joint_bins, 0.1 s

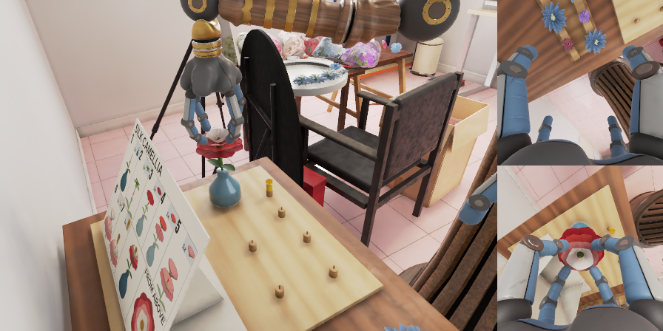R joints 15 18 34 86 -10 -101 -139, 516 -619 223, 0 0 -100, 0 100 0, 65, tips 0 -42 179, 43 0 179, 0 43 179, -43 0 179. L joints -80 44 86 103 -45 -102 73, 582 28 341, 0 0 -100, 0 -100 0, 195, tips 0 110 179, 110 0 179, 0 -110 179, -110 0 179. Torso joints 709. Camera 939 -42 601, -55 -62 -56, -72 69 -5

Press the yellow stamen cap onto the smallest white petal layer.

128 128 128 129 128 127 128 85 128 128 128 128 128 128 128 128 128 128 128 128 128 128 128 128 128 128 128 255 128 128 128 128 128 128 128 128 128 128 128 128 128
